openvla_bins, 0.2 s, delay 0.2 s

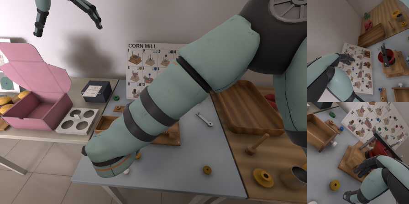R -56 151 432, 1 73 69, 33 -65 69, 43, tips 13 11 105, 20 68 106, 5 67 105. L -193 -166 307, 0 73 69, -87 34 -36, 81, tips 13 25 95, 18 -104 95, 3 -104 96. Base. Camera 500, 0 -73 -68

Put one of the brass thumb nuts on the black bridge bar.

127 135 137 127 116 116 139 128 128 128 128 128 128 128 128 128 128 128 128 128 128 128 255 128 128 128 128 128 128 128 128 128 128 128 128
